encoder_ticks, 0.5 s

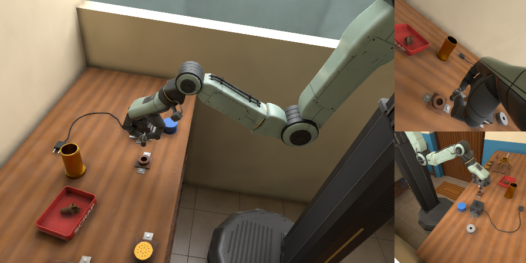R joints -11 6 108 -2 -77 3, 600 112 103, 0 0 -100, 99 13 0, 8, tips 23 36 129, 24 72 131, 8 54 76, -13 50 69. Torso joints 742. Camera 332 671 704, 13 -73 -67, -95 -28 11
1926,2116,3281,2026,1171,2085,8,23,36,129,24,72,131,8,54,76,-13,50,69,742

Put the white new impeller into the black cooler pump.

2044,2175,3241,2037,1147,2072,0,23,44,126,25,65,127,8,54,76,-13,50,68,742
